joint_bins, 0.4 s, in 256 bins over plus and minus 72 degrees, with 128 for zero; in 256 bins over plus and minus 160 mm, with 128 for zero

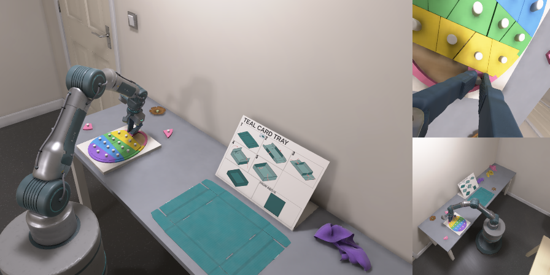R joints -3 41 87 21 48 6, 671 97 792, 9 28 -96, 28 92 29, 10. Torso joints 21. Base. Camera -512 -773 1768, 76 29 -57, 39 -92 5

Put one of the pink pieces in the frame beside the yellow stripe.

128 129 127 128 128 129 58 128 128 128 128
